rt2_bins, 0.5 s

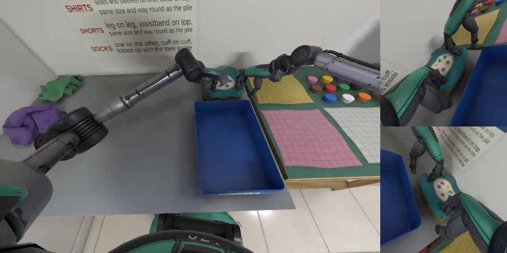R 641 -144 61, 7 7 -100, 63 77 9, 42, tips 15 18 124, 21 75 125, 4 76 125, -13 74 122, -28 77 109. L 606 7 60, 9 -5 -100, -90 42 -10, 43, tips 15 -17 124, 21 -75 125, 4 -75 125, -13 -75 122, -28 -77 109. Base. Head 9 43. Camera 168 12 430, 56 11 -82, 15 -99 -3

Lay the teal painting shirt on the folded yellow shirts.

0 123 123 129 128 128 128 136 128 129 128 128 128 129 128 127 129 128 128 128 128 128 128 122 130 128 128 128 128 134 129 127 128 129 128 128 128 128 128 128 128 128 128 128 128 128 128 128 128 128
